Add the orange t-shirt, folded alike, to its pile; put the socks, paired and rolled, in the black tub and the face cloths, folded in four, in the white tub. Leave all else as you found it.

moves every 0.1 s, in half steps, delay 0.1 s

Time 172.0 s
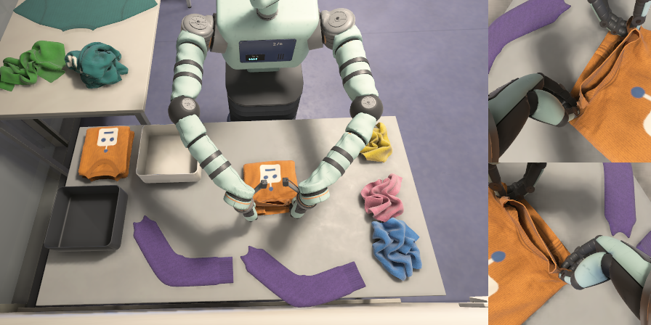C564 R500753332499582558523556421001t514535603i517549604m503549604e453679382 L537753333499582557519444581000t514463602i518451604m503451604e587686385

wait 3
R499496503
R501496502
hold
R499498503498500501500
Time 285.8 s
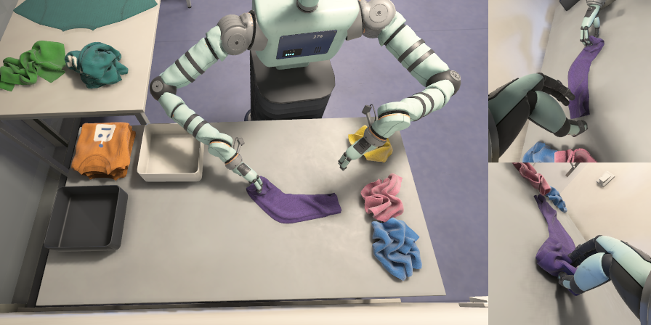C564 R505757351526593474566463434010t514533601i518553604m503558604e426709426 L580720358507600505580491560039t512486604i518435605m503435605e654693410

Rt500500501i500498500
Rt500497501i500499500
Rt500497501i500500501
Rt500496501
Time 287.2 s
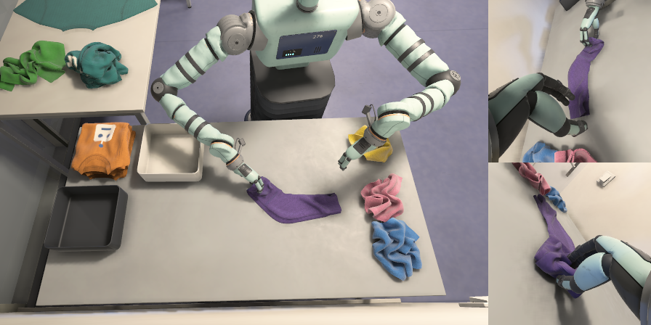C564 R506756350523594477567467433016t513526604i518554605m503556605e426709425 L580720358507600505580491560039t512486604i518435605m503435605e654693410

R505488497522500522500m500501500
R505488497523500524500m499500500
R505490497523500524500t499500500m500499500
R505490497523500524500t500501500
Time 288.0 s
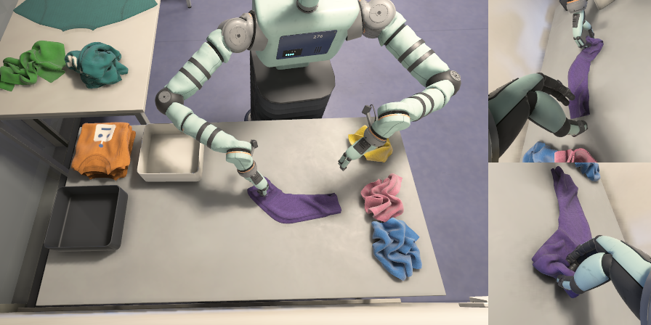C564 R507754349488599511570516430010t513530603i518552604m504554604e436699405 L580720358507600505580491560039t512486604i518435605m503435605e654693410

R509490495525500523500t501507498
R509490495524500526500t501504499i499496500
R508492493524500526500i499497500m500499500
R509492495523500524500t500503500
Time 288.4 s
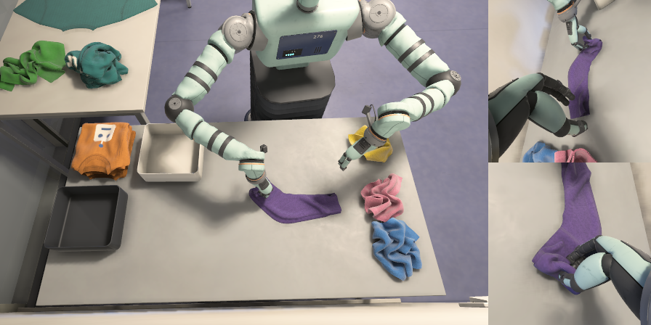C564 R508752348469590532563544437005t513533602i517550604m503552604e448694393 L580720358507600505580491560039t512486604i518435605m503435605e654693410

R509494495523500524500t500501500i500499500m500499501
R508496493524500526500t500499501m500500501
R508496493524500526500i501500500
R510496494524500526500t500499500
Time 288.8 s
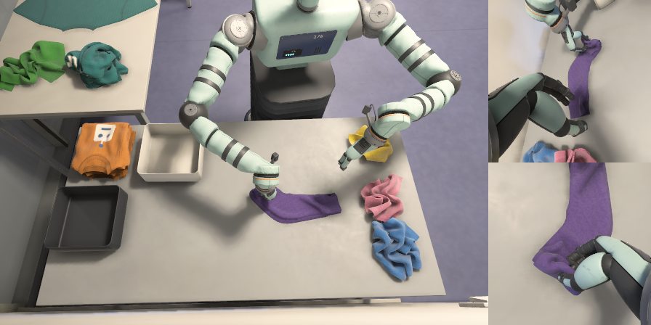C564 R509751347453575547553566447007t513531603i518550604m503552605e461691385 L580720358507600505580491560039t512486604i518435605m503435605e654693410

R510496494523500524500t500499500
R509496492523500524500i500501500
R509498492523500524500t500499501
R505498497513498515500
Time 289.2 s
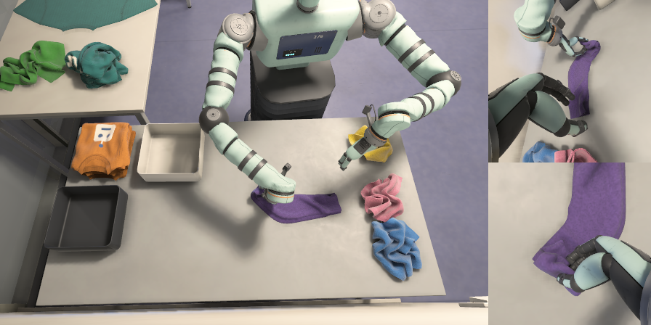C564 R511751345442555560539584461009t513529604i518551604m503552605e479690380 L580720358507600505580491560039t512486604i518435605m503435605e654693410

R501496502
Rt500499500i500500501
hold
hold
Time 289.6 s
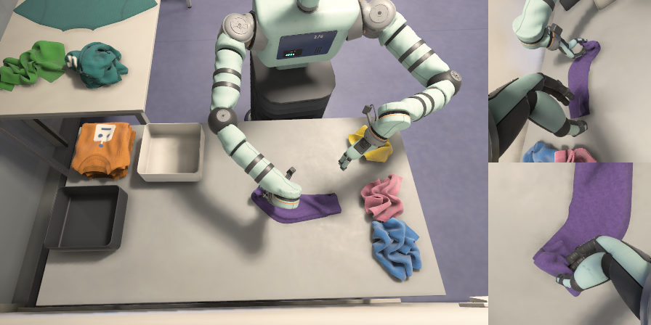C564 R511750345440553560537585463011t513528604i518552605m503552605e480690380 L580720358507600505580492560039t512486604i518435605m503435605e654693411

hold
R505498497
R510498494
R512498493
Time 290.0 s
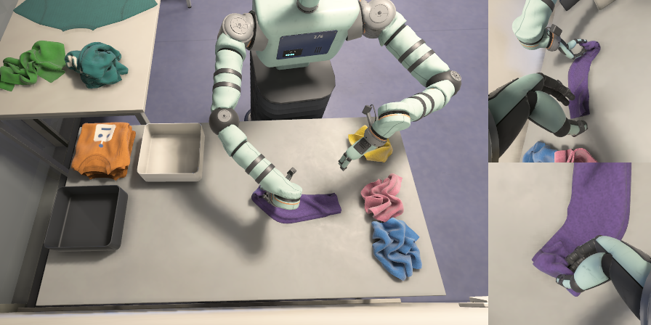C564 R513751344440553560537585463011t513528604i518551605m503552605e483691379 L580720358507600505580491560039t512486604i518435605m503435605e654693411

R509500492
R509500492
R511498491
R511498491
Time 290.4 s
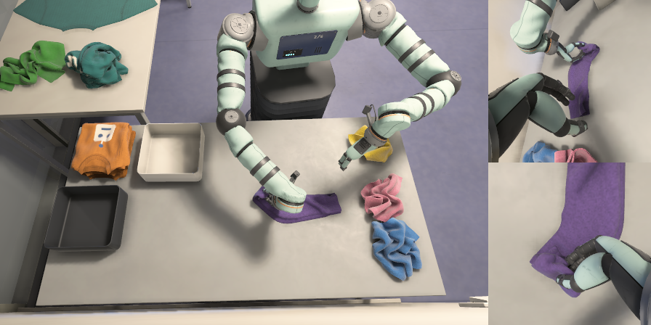C564 R515751341440553560537585463011t513528604i518551605m503552605e488691379 L580720358507600505580491560039t512486604i518435605m503435605e654693411

R511500491
R509498492
R509498492
hold
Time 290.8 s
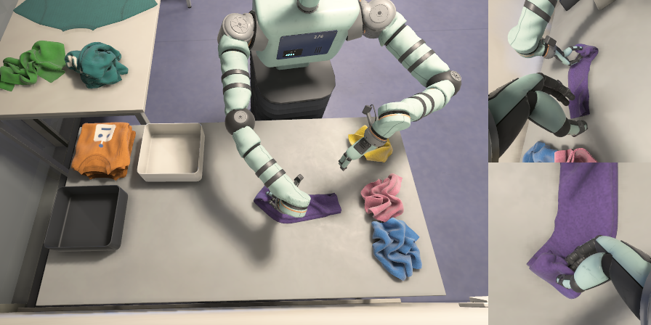C564 R518752338440553560537585463011t513528604i518551605m503552605e495692379 L580720358507600505580491560039t512486604i518435605m503435605e654693411

hold
hold
hold
hold
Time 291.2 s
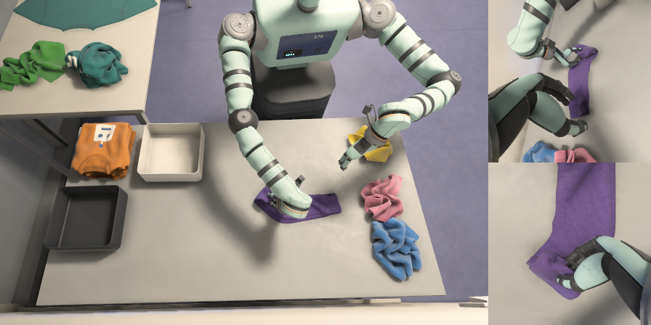C564 R518752338440553560537585463011t513528604i518551605m503552605e496692379 L580720358507600505580492560039t512486604i518435605m503435605e654693411

R499496505
R497496506
R497496506
hold
hold
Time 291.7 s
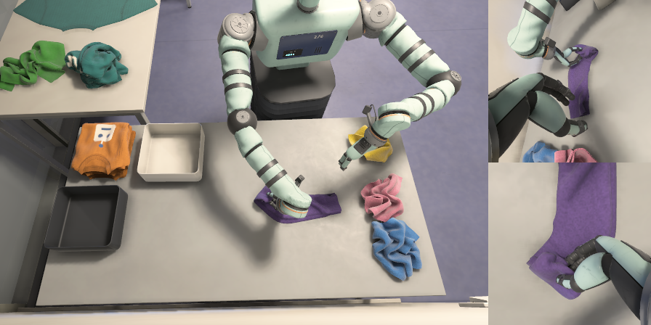C564 R518752339440553560537585463011t513528604i518551605m503552605e495692379 L580720358507600505580492560039t512486604i518435605m503435605e654693411

R498496504499500498500
R499494503494500494500
R503492501489502488500t500498500i500501500m500501501
R503490498485500486500t500494500i500505500m500505501
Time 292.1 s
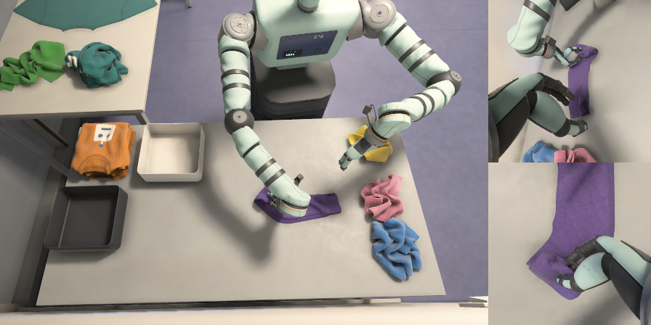C564 R518752338443558558541581459011t513528604i518552605m503552605e490691379 L580720358507600505580492560039t512486604i518435605m503435605e654693411

R503492498485500486500t500497500i500503500m500503500
R505494497488500486500t500493500i500507500m500506500
R505494497487500485500t500498500i500502500m500502500
R506494494484500484500t500495500i500505500m500505500
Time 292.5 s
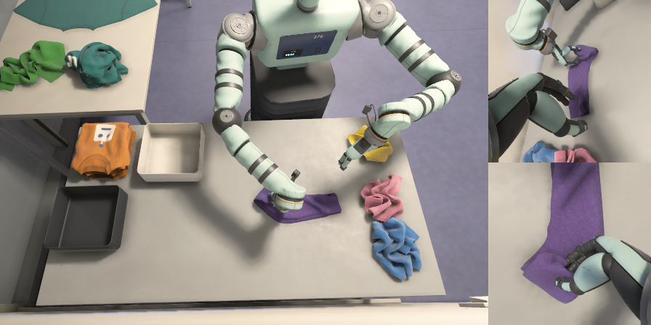C564 R519751337448568552548573452021t513522604i518557606m503556605e484691379 L580720358507600505580492560039t512486604i518435605m503435605e654693411

R508494493483500482500t500498500i500501500m500502500
R508494493483500482500t500496500i500504500m500504500
R509494492482502480500t500498500i500502500m500502500
R507496496482502480500t500496500i500504500m500503500
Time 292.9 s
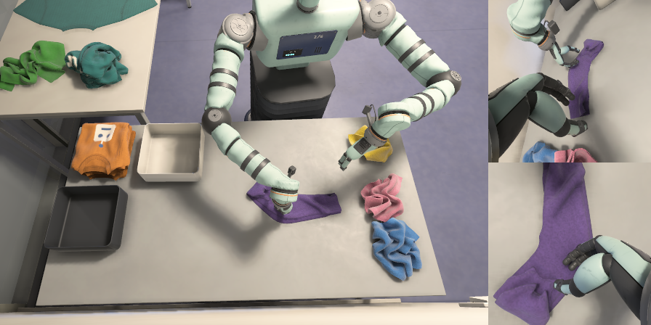C564 R522751334458581542557559443028t513519604i518560606m503560605e476691381 L580720358507600505580492560039t512486604i518435605m503435605e654693411

R503494498480500481500t500498500i500502500
R499488503480500481500t500496500i500503500m500503500
R496480505479500480500t500498500
R493472508478500478500t500496500i500503500m500503500
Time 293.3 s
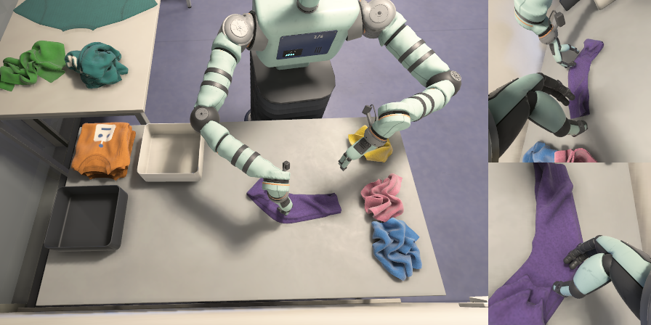C564 R523749333473592527565538434035t512516604i518564606m503563605e463693385 L580720358507600505580492560039t512486604i518435605m503435605e654693411

R493468511480500477500t500498500
R490468510481500479500t500496500i500503500m500503500
R490474510479500480500t500498500
R489482513478500478500t500496500i500503500m500504500
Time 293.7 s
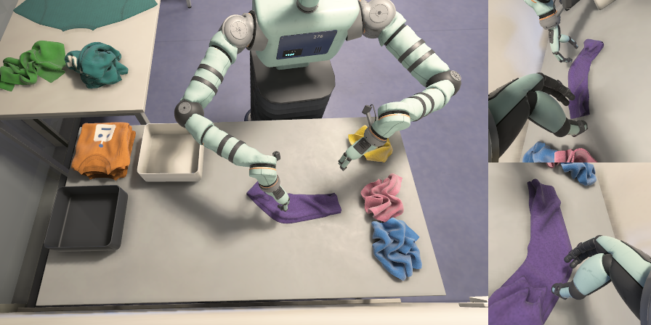C564 R521743335488599511569516430041t512512604i518566606m503566605e451694391 L580720358507600505580492560039t512486604i518435605m503435605e654693411

R486488515480500477500t501498500m500502500
R481492520480500477500t501496500i500504500m500504500
R479496524479500480500t500498500i500502500m500502500
R475496526479500480500t500496500i500504500m500504500
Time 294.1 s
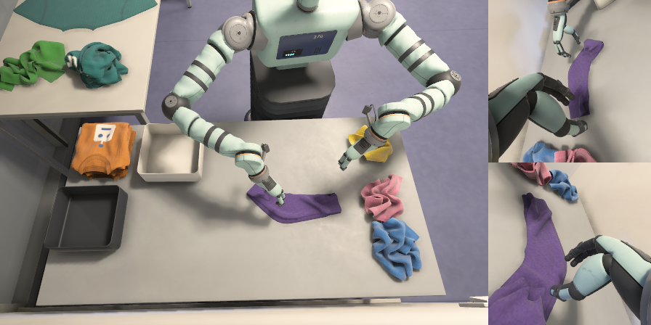C564 R518742338505600495570493429048t513509604i518570606m503570605e440697400 L580720358507600505580492560039t512486604i518435605m503435605e654693411

R478496526479500480500
R487498517488500486500t500497500
hold
R501498502
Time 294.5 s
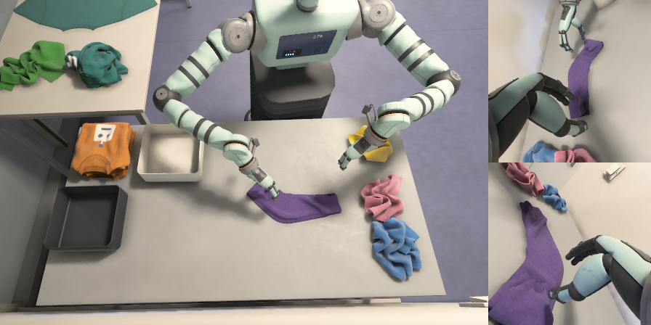C564 R515742341515598485569479431053t513506604i518572606m503573605e433699408 L580720358507600505580491560039t512486604i518435605m503435605e654693411

hold
hold
hold
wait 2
R502498499
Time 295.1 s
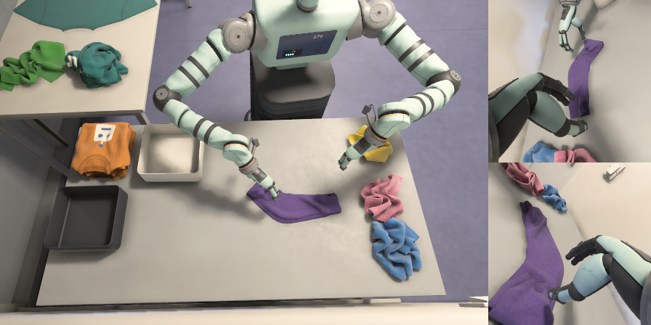C564 R515742341515598485569479430054t513506604i518572606m503573605e433699408 L580720358507600505580491560039t512486604i518435605m503435605e654693410

hold
R501496502
hold
R495496503 L497496502 B500501501
R484496504 L487498501500502500500 B501502504
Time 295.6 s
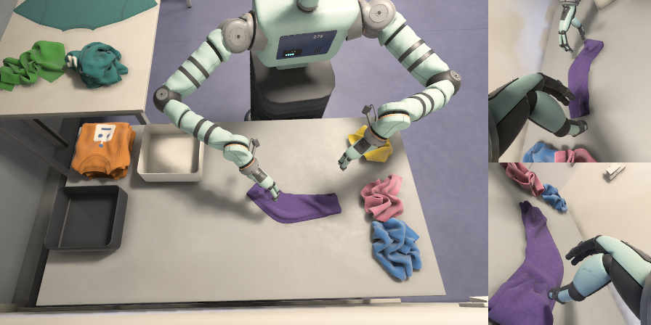C564 R515742341515598485569479430054t513506604i518572606m503573605e433699407 L580720358507600505580491560039t512486604i518435605m503435605e654693410

R474496508500504500500 L474498499500504500500 B501505508
R464498509500506500500 L465498495500506500500 B501507512
R453498511499506503500 L459496496500506500500 B501509516
R445496513500506500500 L450496497500506500500 B501510519
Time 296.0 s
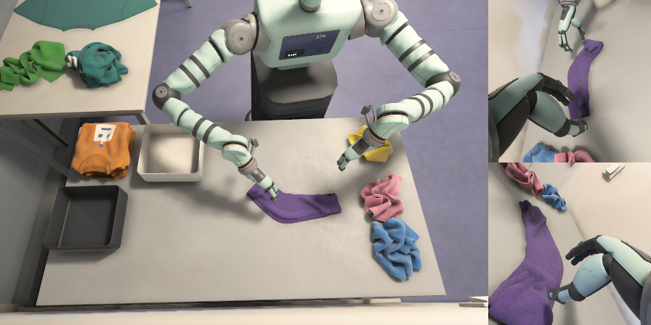C564 R514742341515598485569479430054t513506604i518572606m503573605e434697408 L579721358507600505580491559039t512486604i518435605m503435605e653693410

R441496513500508500500 L444496495500508500500 B501512520
R438496512500508500500 L444498495498508501500 B502512520
R441496510500508500500 L446498494498508501500 B502511519
R446498510501508502500 L449498495500508500500 B501510518
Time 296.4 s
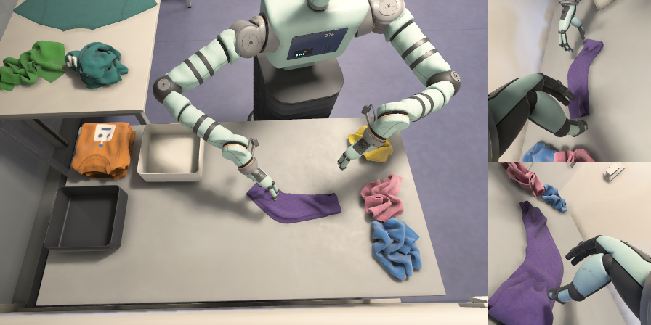C564 R515742341515598485569479431054t513506604i518572606m503573605e436690409 L580721358507600505580491560039t512486604i518435605m503435605e653692410

R450498510500506500500 L454496496500506500500e461508481 B501509516
R462496510500504500500 L465496499498504501500 B501507513
R476496507500504500500 L477496500498504501500 B501505509
R488496502 L488496500 B500503504
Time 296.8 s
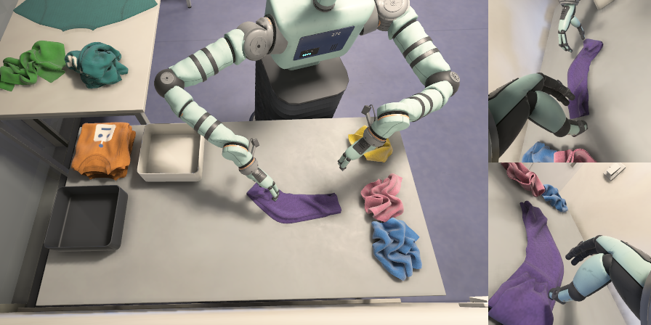C564 R515742341515598485569479431054t513506604i518572606m503573605e439683410 L580720358507600505580491560039t512486604i518435605m503435605e653693411

R495498503
hold
hold
hold
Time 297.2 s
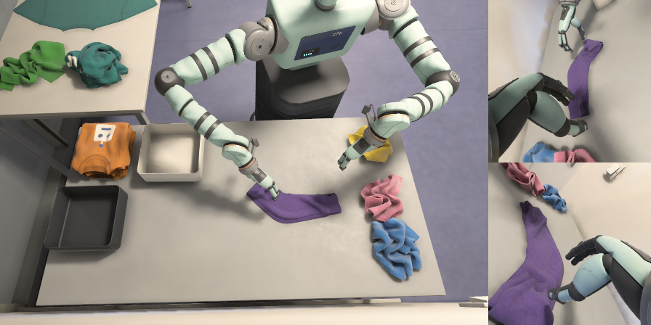C564 R515742341515598485569479430054t513506604i518572606m503573605e440682410 L579720358507600505580491559039t512486604i518435605m503435605e653693411

hold
R488504516t500502500
R474510531500498500500i500498500m500498500
R471512533497496499500t500505500
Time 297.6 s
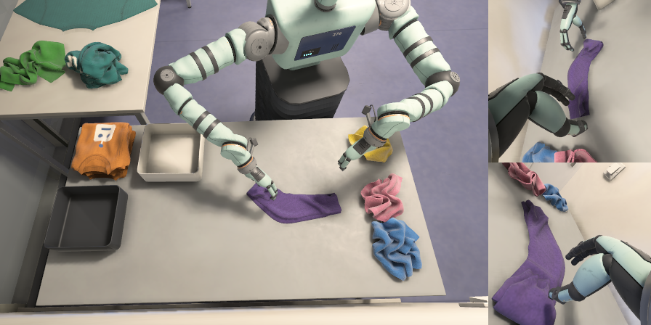C564 R513743343515598486569479431053t513506604i518572606m503573605e439681411 L580721358507600505580491559039t512486604i518435605m503435605e653693411

R474514531t500502500
R478516526500498500500t500503500
R482514522500498500500t500508500i499495500m500497500
R488514516500498500500t500501500i500499500m500499500
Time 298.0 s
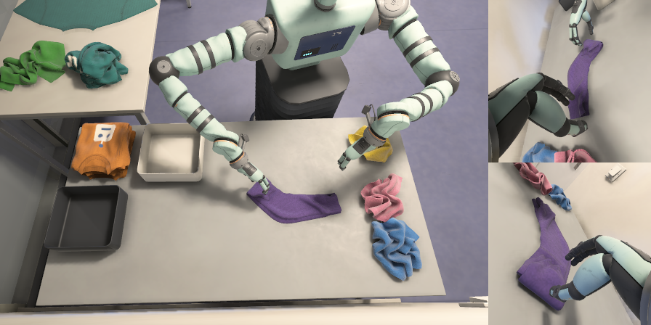C564 R507747349516597485570478433047t513511604i518570606m503570605e436676417 L580720358507600505580491559039t512486604i518435605m503435605e653693411

R493516511500498500500t500507500i500496500m500497500
R498520508t500497500i500500499m500499500
R500522504
R502522503501500502500i500501500
